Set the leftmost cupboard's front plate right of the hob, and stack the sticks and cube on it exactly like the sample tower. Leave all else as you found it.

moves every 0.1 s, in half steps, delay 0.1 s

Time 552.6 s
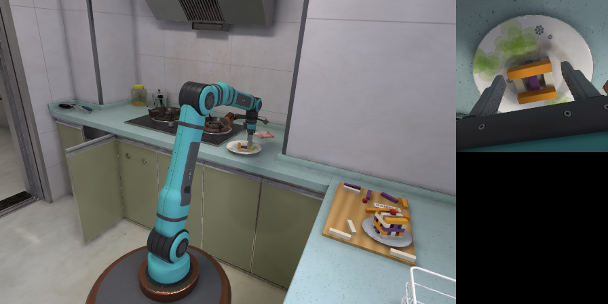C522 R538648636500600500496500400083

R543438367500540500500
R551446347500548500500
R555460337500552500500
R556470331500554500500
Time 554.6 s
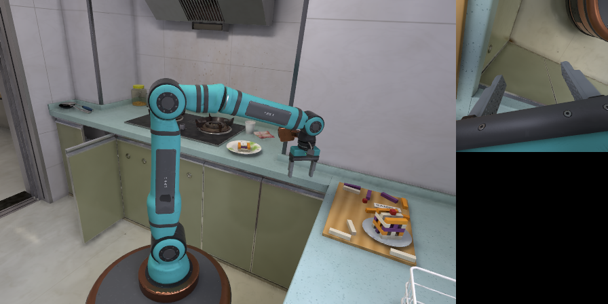C522 R581636508500600501401500488083

R557504325496554499500
R557508325496554499500
R557516327498554500500
R556524331498552500500
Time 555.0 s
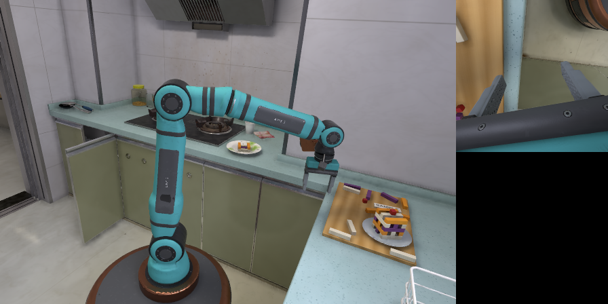C522 R590637481499600501402499518083

R554532343498548500500
R547534358498542500500
R538532385498536500500
R530526410498528498500
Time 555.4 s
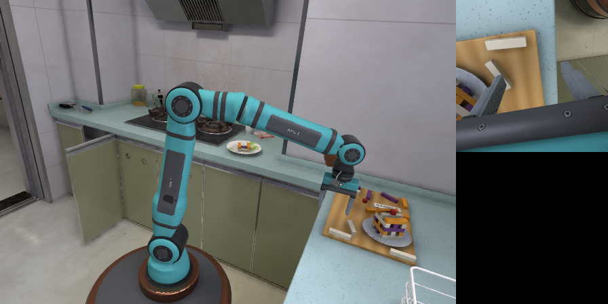C522 R598642454499600501411499545083

R519520438498518498500
R513512462498510498500
hold
R501500492498502500500
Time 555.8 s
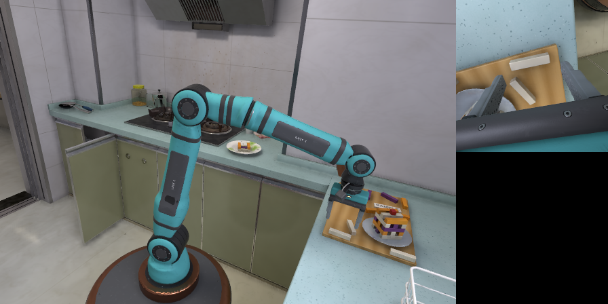C522 R601645446500600501415500552083

hold
hold
hold
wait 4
R498512500
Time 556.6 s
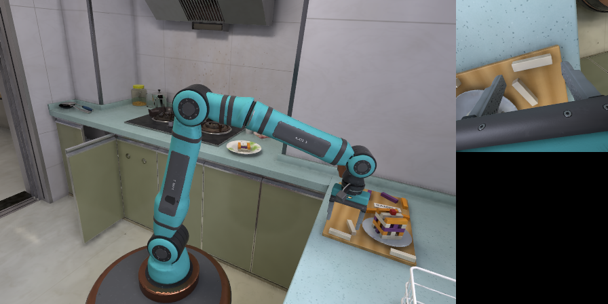C522 R601645446500600500415500552083

R498530500
R498550500
R498560500
R498554500
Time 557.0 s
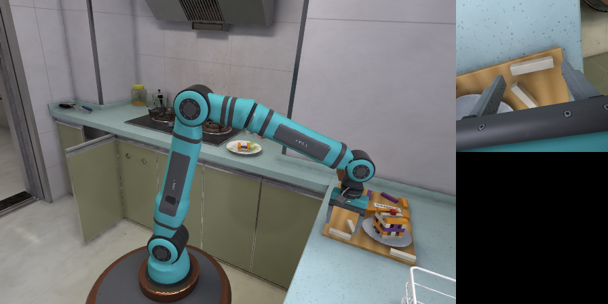C522 R601650446500600500415500552083

R498540500
hold
R498508500
R498500500
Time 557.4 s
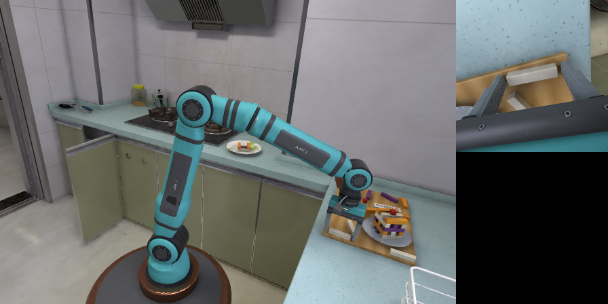C522 R601657446500600500415500552083

R498498500500500500497
R498498500500500500496
R498496500500500500497
hold
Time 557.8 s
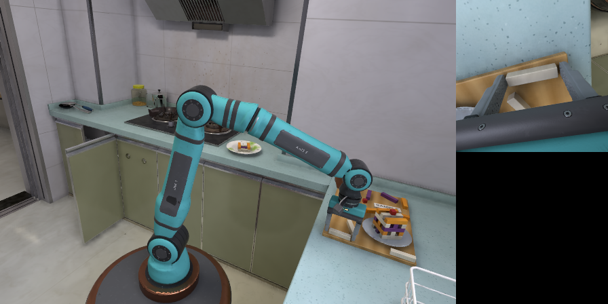C522 R601657446500600500415500552077

R498496500500500500497
hold
R498498500500500500497
hold
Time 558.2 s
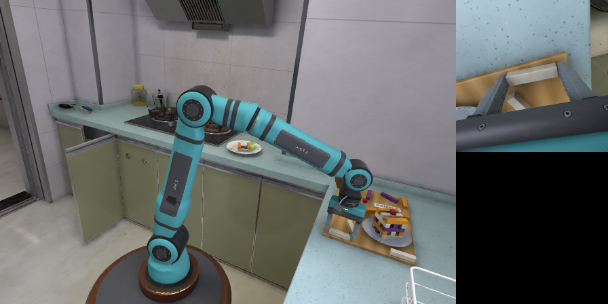C522 R601657446499600500415500552072

R498498500500500498497
hold
R498496500
R498482498500500500496
R498468498500500500508
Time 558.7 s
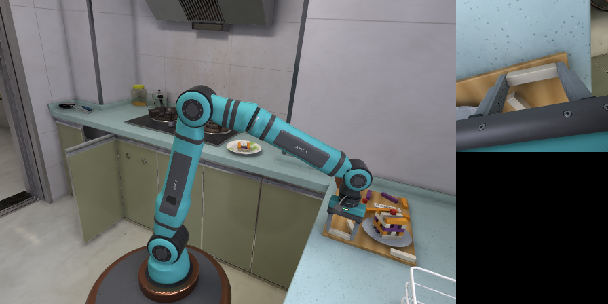C522 R601657446500600500415500552072

R496454497
R496450499
R496462499
hold
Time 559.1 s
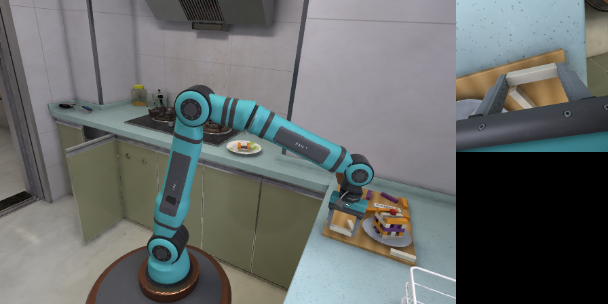C522 R601651446500600500415500552072

R498490500
hold
hold
R491490515500496500500
R484480536500490500500
